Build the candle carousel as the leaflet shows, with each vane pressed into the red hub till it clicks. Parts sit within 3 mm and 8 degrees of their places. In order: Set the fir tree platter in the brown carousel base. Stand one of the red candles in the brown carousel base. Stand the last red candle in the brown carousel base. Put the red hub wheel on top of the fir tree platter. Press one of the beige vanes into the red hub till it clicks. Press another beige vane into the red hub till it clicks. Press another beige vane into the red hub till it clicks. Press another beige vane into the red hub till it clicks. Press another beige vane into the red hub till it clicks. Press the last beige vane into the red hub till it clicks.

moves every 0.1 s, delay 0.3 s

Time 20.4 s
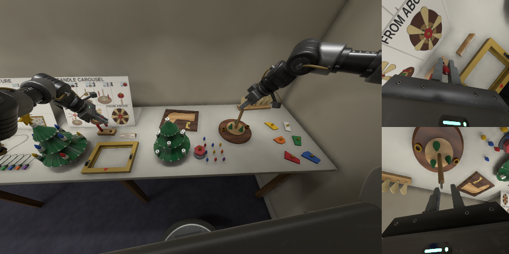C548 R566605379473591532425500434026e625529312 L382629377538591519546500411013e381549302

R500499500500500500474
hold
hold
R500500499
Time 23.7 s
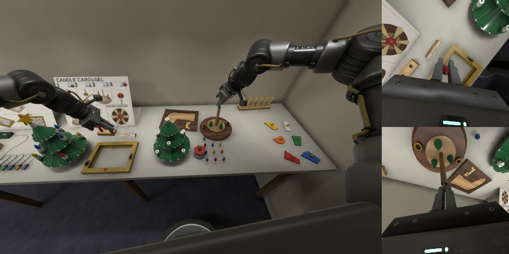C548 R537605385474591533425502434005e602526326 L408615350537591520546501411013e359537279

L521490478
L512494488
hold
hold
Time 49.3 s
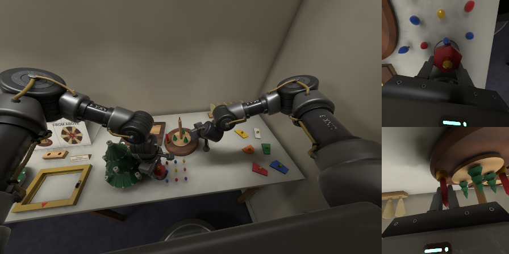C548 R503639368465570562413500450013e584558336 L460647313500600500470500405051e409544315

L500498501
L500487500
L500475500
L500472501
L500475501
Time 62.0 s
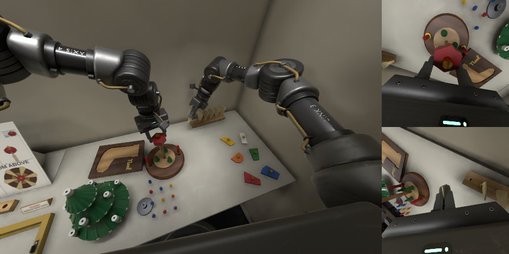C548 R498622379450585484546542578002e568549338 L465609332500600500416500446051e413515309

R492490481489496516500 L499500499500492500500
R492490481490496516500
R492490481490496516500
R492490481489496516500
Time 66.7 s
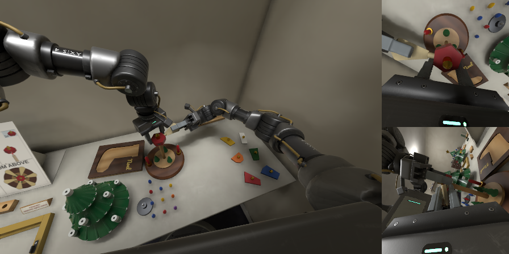C548 R478605340420491441464586536018e578590330 L464609331500600500428500431051e411516308

R527489531504502494500
R524481530507502490500 L499500499500496500500
R518474524509503487500 L499500499500489500500
R512470519510504485500 L499500498500484500500
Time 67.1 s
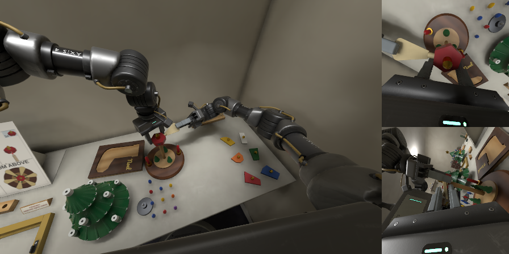C548 R485604348419494442467587537018e580581332 L464609331500600500428500431051e411516308

R510469518510504484500 L499500498500482500500e499499500
R510471518510503484500 L499500498500482500500
R511474519510503484500 L499500498500483500500
R511479519511504484500 L499500497500482500500
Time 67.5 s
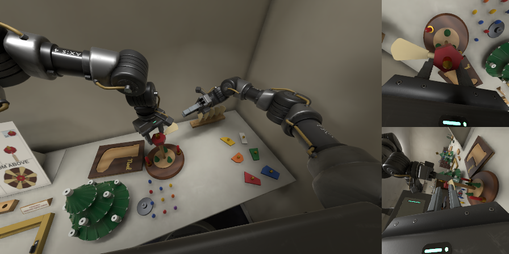C548 R493593358417517447486586550018e584563336 L464609331500600500441500419051e411516309

R511486519511504484500 L499500497500482500500
R511493518511504484500 L499500497500482500500
R511500518510504484500 L499500497500482500500
R511507518510504484500 L500500497500482500500
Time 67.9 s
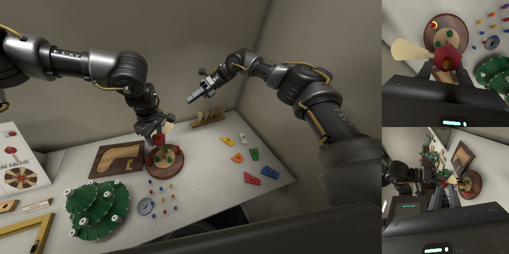C548 R498583366422544456508578562018e583543336 L463609330500600500464500407051e410518309

R511513518510504484500 L500500498500482500500
R512519518511504484500 L500500497500483500500
R512523518511504484500 L500500497500483500500
R512529518510504484500 L500500497500482500500e501498499
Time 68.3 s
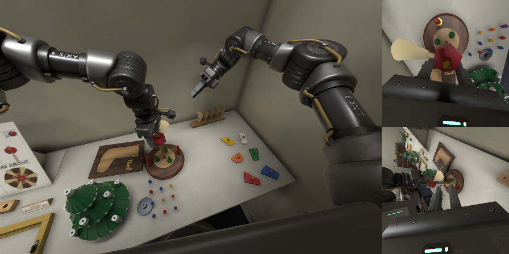C548 R502584374432567468529563572018e577532335 L463609329500600500490500400051e409519309

R512533517510504484500e487498501 L500500497500484500500e503491497
R512537517511504483500e488501501 L500500498500488500500
R512537517511504484500e487505502
R512539518511504484500
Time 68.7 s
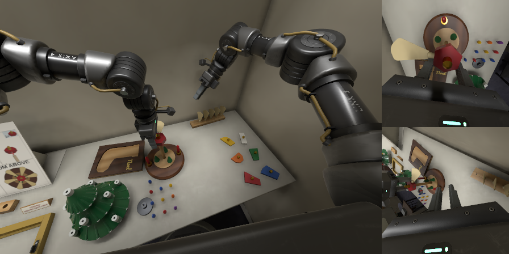C548 R508595382449584483546543578018e572530335 L463609328500600500516500401051e409517308

R512539518511504484500 L500500500500500500500
R512536516510503485500
R510530514508503487500
R507520510506503491500
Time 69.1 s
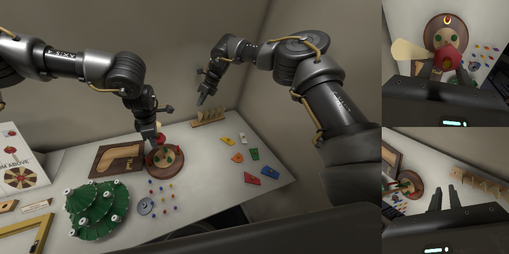C548 R513611390470595500557518580018e566533336 L463609327500600500524500403051e409517308

R503509504
R501501501501500499500
hold
R500500499
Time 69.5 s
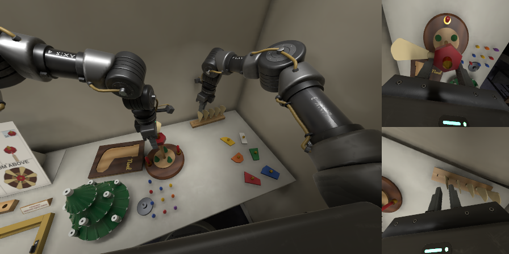C548 R517622395486598510562501578018e561537337 L463609327500600500524500403051e409517308

hold
hold
R499510501
R497520501
R496527502
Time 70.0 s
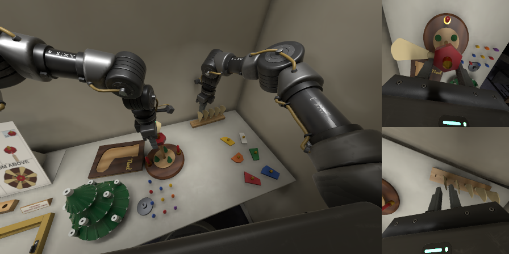C548 R517622395486598511562500578018e561537337 L463609327500600500524500403051e409517308

R496527503
R497526503
R497521502
R498512501
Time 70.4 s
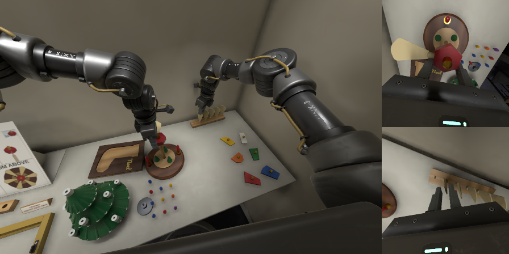C548 R515631395486598511562500578018e557545338 L463609327500600500524500403051e409517308

R499504500
hold
R500500500500500500482
R500500500
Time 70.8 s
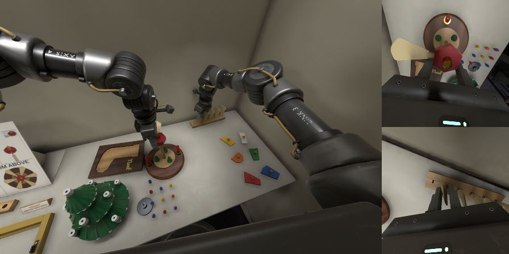C548 R514638396486598511562500578018e555549338 L463609327500600500524500403051e409517308

hold
hold
R500497500
R500486500
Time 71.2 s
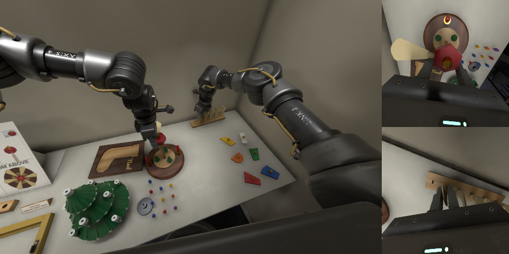C548 R514638396486598511562500578002e555549338 L463609327500600500524500403051e409517308

R499473499500500501500e505478499
R496464494497499505500
R493463488493498509500
R491465484491497513500
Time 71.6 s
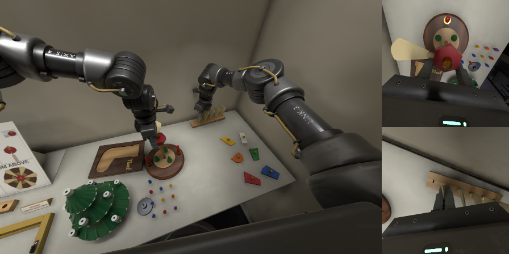C548 R514633396485598511562501578002e556545338 L463609327500600500524500403051e409517308

R489469483490496515500
R489471483490496515500
R488471482489496515500
R488471481489496516500
